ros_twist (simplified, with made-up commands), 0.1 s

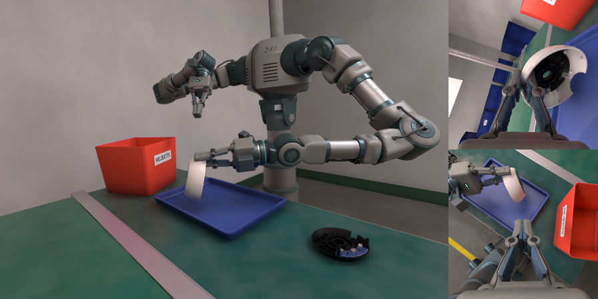R 402 22 240, 45 45 -77, 71 -71 0, 0. L 489 178 127, 81 -59 -7, -24 -23 -94, 7. Camera 768 681 264, -56 -80 -19, -81 58 -6

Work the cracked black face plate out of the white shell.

right_twist: {linear: {x: 0.000, y: 0.000, z: 0.000}, angular: {x: 0.00, y: 0.00, z: 0.00}}
right_gripper: {position: 0.000}
left_twist: {linear: {x: 0.022, y: 0.024, z: -0.010}, angular: {x: -0.32, y: 0.70, z: 0.00}}
left_gripper: {position: 0.000}
